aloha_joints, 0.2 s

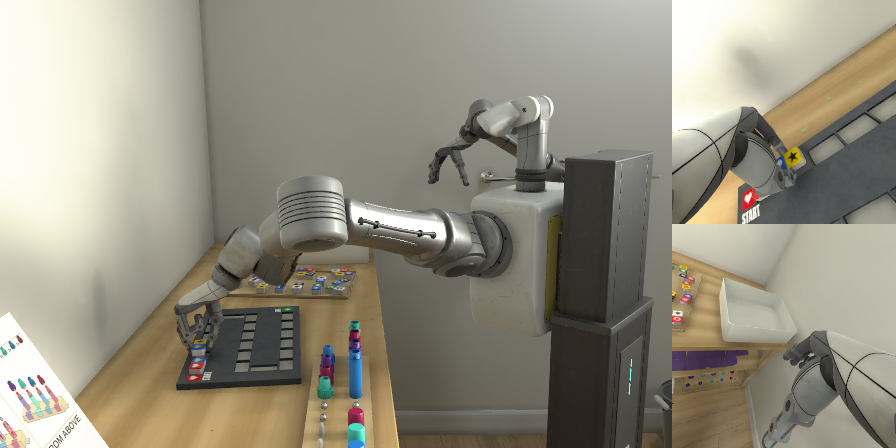R joints 42 82 -2 122 81 -98 44, 547 -423 1061, 0 0 -100, 100 0 0, 104, tips 9 -10 133, 25 112 135, 7 113 135, -11 113 131. L joints 57 111 -80 131 49 -63 102, 487 564 841, 0 0 -100, -68 -73 0, 10, tips 16 -33 133, 17 -70 135, 7 -49 68, -11 -47 60. Torso joints 552. Base. Camera -593 1269 1349, 68 -70 -20, -72 -69 -2
[0.997, 1.936, -1.388, 2.291, 0.860, -1.091, 1.773, 0.09, 0.016, -0.033, 0.133, 0.017, -0.070, 0.135, 0.007, -0.049, 0.068, -0.011, -0.047, 0.060, 0.738, 1.433, -0.035, 2.137, 1.421, -1.704, 0.767, 1.00, 0.009, -0.010, 0.133, 0.025, 0.112, 0.135, 0.007, 0.113, 0.135, -0.011, 0.113, 0.131, 0.552, 0.000, 0.000, 0.000]

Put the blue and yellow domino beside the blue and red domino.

[0.997, 1.934, -1.387, 2.294, 0.859, -1.096, 1.776, 0.00, 0.016, -0.046, 0.130, 0.019, -0.056, 0.131, 0.007, -0.048, 0.068, -0.011, -0.046, 0.061, 0.738, 1.433, -0.035, 2.137, 1.421, -1.704, 0.767, 1.00, 0.009, -0.010, 0.133, 0.025, 0.112, 0.135, 0.007, 0.113, 0.135, -0.011, 0.113, 0.131, 0.552, 0.000, 0.000, 0.000]
